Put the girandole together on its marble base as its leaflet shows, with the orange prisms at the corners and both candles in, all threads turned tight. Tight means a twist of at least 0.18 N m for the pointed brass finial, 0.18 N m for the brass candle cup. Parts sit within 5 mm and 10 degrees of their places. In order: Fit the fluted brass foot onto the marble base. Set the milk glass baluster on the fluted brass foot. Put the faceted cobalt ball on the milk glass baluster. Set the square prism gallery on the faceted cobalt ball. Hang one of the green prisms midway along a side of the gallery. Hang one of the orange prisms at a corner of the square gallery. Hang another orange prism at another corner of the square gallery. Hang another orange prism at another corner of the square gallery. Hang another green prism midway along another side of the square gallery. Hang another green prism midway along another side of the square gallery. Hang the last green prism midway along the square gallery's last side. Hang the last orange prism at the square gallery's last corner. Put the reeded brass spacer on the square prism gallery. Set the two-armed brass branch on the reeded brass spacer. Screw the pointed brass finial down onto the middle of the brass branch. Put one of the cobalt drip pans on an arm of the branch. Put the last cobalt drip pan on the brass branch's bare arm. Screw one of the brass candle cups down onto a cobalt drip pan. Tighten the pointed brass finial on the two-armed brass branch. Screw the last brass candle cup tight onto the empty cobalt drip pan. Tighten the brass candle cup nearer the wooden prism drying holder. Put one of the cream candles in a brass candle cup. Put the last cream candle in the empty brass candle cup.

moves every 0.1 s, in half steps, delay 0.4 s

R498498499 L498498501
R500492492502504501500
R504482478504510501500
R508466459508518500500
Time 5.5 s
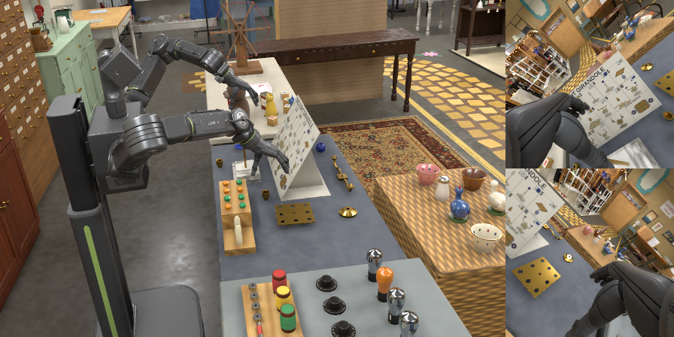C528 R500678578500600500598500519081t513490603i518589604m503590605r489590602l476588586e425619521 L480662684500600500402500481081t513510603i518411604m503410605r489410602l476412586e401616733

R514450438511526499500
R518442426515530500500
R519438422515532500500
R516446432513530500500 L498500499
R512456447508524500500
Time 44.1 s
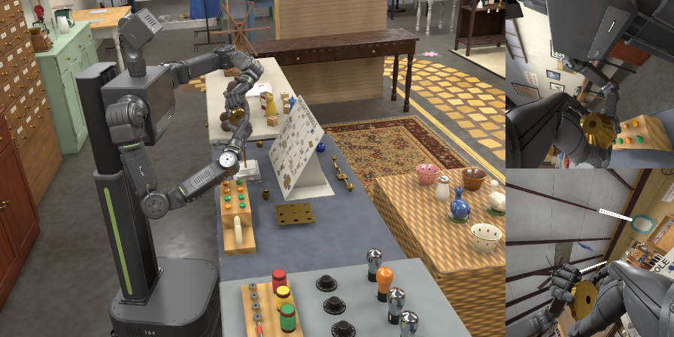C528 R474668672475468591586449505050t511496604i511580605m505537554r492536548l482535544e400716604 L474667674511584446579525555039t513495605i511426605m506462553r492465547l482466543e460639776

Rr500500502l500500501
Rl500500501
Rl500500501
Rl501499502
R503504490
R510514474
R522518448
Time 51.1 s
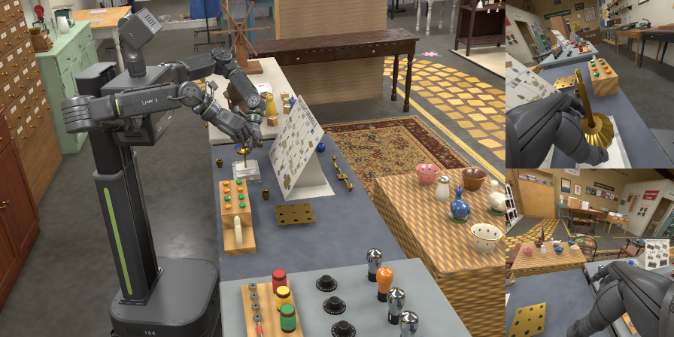C528 R483644568528587539581500442053t512495604i512584605m505537562r492534555l482533550e377613552 L477717700454588485466498594039t512495605i511426605m506462553r491464547l482465543e453646783

L498540501
L499524502
hold
hold
hold
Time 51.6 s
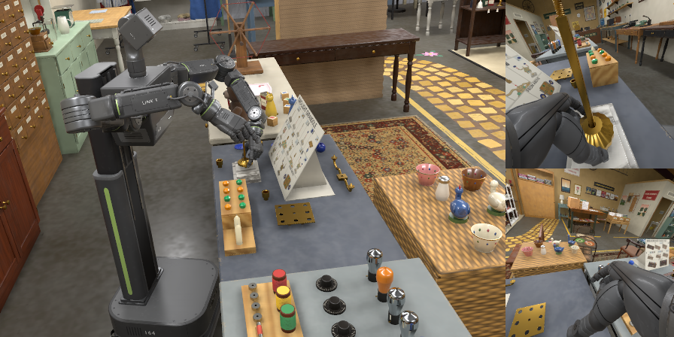C528 R483644568528587539581500442053t512495604i512584605m505537562r492534555l482533550e377613552 L477729700454588485466498594039t512495605i511426605m506462553r491464547l482465543e455653780

hold
Lt502475497i503525498
Lt501491500i501508500
Lt500501500i500499500
Lt500501500i499499500
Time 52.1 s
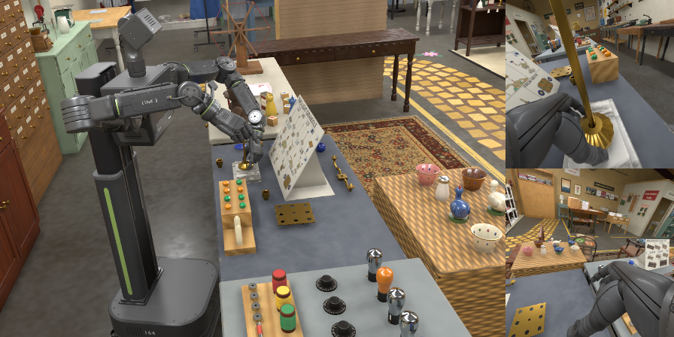C528 R483644568528587539581500442053t512495604i512584605m505537562r492534555l482533550e377613552 L477733700455588485466499594039t512495605i512426605m506462553r491464547l482465543e456654780

Lt500501500i499498500
Lt500502500i499498500
Lt500506500i499494500m500500501r500501501l500500501
Lt501507500i500491499m500501505r500501504l500501503
Lt501505500i501491499m500500505r500501503l500501502
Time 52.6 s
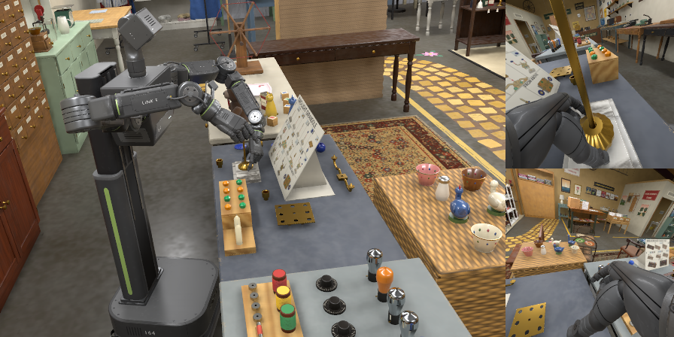C528 R483644568528587539581500442053t512495604i512584605m505537562r492534555l482533550e377613552 L477733700455588485466499594042t512498604i512424605m506462553r491464547l482465543e456654780

Lt501501500i501497500m500500505r500502503l501501504
Li500502500m500500505r500501504l500500503
hold
L498494499i500502500r500499503
L498476499r500500502l500500501
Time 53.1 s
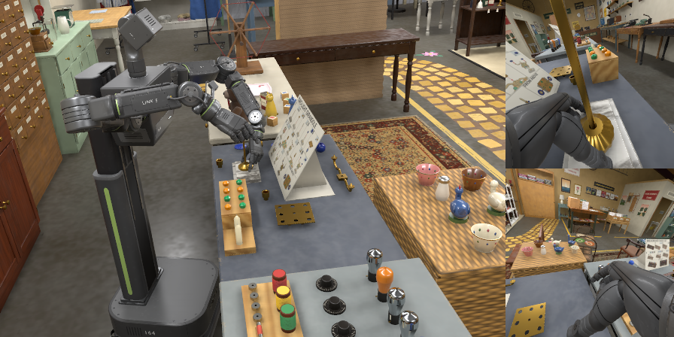C528 R483644568528587539581500442053t512495604i512584605m505537562r492534555l482533550e377613552 L477734700455588485466498594054t513505604i512414605m506463557r491465550l482466545e456654779

L498452501
L499422502
L498396501l501501501e483450522
L498374501e477442527
L498360501e474440524
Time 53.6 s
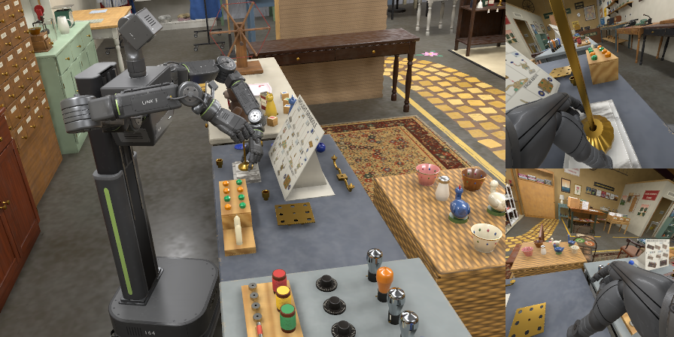C528 R483644568528587539581500442053t512495604i512584605m505537562r492534555l482533550e377613552 L477732700455588485466498594051t513504604i512417605m506463562r492466555l481466549e456653780

L498352499e472442523
L499350502e473444519
L503348505500498500500
L509348511499494502500
L523356528499486502500
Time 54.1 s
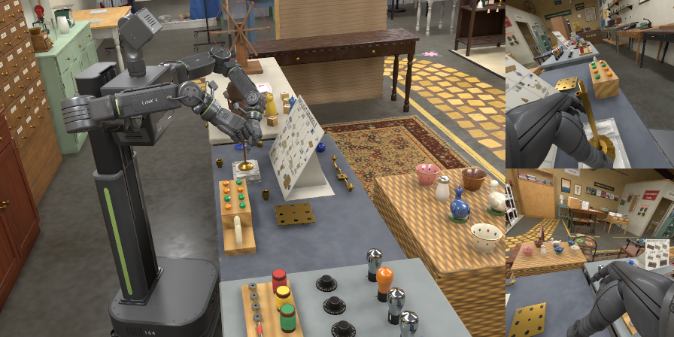C528 R483644568528587539581500442053t512495604i512584605m505537562r492534555l482533550e377613552 L477710700455588485466498594051t513504604i513417605m506463562r492467556l482467550e452644784

L543368546500476500500
L564388567500466500500
L580410582500458500500
L591434594500452500500e470496518
L600454600500448500500e475494513
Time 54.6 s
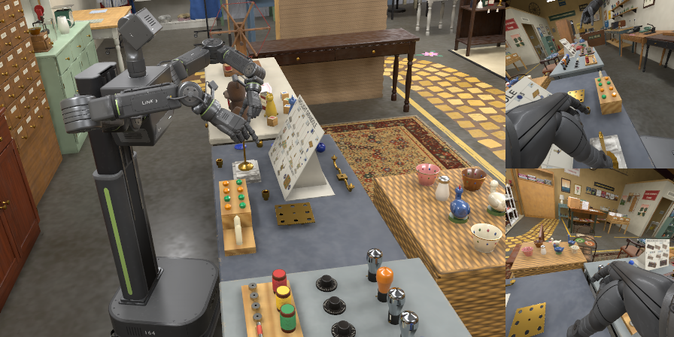C528 R483644568528587539581500442053t512495604i512584605m505537562r492534555l482533550e377613552 L480681702456588483461498592051t513504604i513417605m506463562r492467556l482467550e446634789

L604472606500444500500
L606484607501442498500
L607492609501442498500
L607496609501442496500
L607498609501442496500
